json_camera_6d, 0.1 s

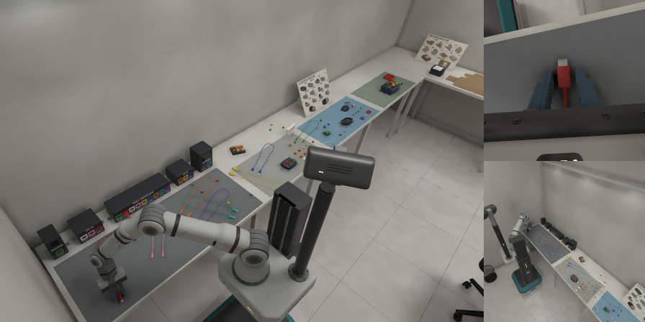R -545 605 1392, 21 91 36, -78 38 -50, 29. Base. Camera 1419, 6 -75 -66
{"arm": {"position": [-0.545, 0.605, 1.392], "rotation": [0.590, 0.181, -0.787, -0.780, 0.378, -0.498], "gripper": 0.029}, "base": [0.000, 0.000, 0.000]}

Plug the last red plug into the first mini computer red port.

{"arm": {"position": [-0.546, 0.605, 1.392], "rotation": [0.588, 0.181, -0.788, -0.781, 0.379, -0.496], "gripper": 0.000}, "base": [0.000, 0.000, 0.000]}
